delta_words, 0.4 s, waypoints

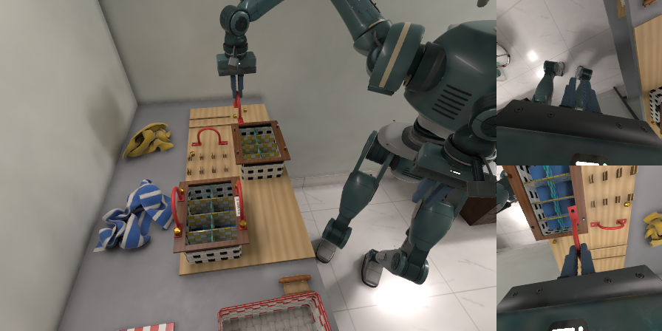R -35 388 703, 0 100 2, -98 1 -19, 8. L 375 411 301, 0 100 0, -86 0 52, 14. Base. Camera 614, 0 72 70, 100 0 0

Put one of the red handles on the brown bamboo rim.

R left 28 down 13 near 86 cw 4 close 8 L right 0 B500500500
